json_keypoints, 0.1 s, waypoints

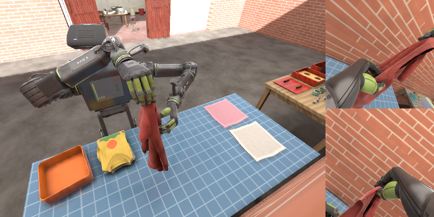R 532 100 1313, 57 10 -82, 81 14 57, 0, tips 15 39 125, 22 50 126, 5 47 126, -13 47 122, -27 49 109. L 498 129 1137, 16 -97 -17, -99 -17 1, 14, tips 15 -34 125, 21 -62 125, 4 -62 126, -12 -57 122, -27 -59 109. Base. Camera 872 -21 1607, -66 32 -68, 43 90 0
{"right": {"points": [463.8, 88.6, 1411.1, 523.6, 99.0, 1307.1, 539.7, 101.8, 1318.5], "thumb": [15.4, 39.0, 125.0], "index": [22.2, 50.2, 125.6], "middle": [4.6, 47.1, 125.6], "ring": [-12.8, 46.8, 121.9], "little": [-27.2, 49.3, 109.4]}, "left": {"points": [478.7, 245.8, 1158.3, 481.7, 126.4, 1137.5, 514.9, 132.0, 1137.3], "thumb": [14.8, -33.5, 124.7], "index": [20.9, -62.4, 125.5], "middle": [4.0, -61.9, 125.5], "ring": [-12.1, -57.0, 121.6], "little": [-27.3, -58.7, 109.1]}, "base": [0.0, 0.0, 0.000]}

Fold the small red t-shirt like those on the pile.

{"right": {"points": [463.8, 88.2, 1410.9, 523.5, 99.7, 1306.9, 539.6, 102.4, 1318.4], "thumb": [18.7, 72.1, 108.7], "index": [18.5, 31.2, 116.3], "middle": [4.8, 37.7, 120.4], "ring": [-12.8, 47.1, 121.9], "little": [-27.6, 50.1, 109.4]}, "left": {"points": [478.6, 245.9, 1158.3, 484.3, 127.1, 1137.5, 512.1, 131.8, 1137.3], "thumb": [15.1, -36.5, 124.7], "index": [20.9, -59.7, 125.5], "middle": [4.1, -60.4, 125.5], "ring": [-12.1, -54.0, 121.7], "little": [-27.2, -56.0, 109.1]}, "base": [-0.6, -0.2, 0.000]}
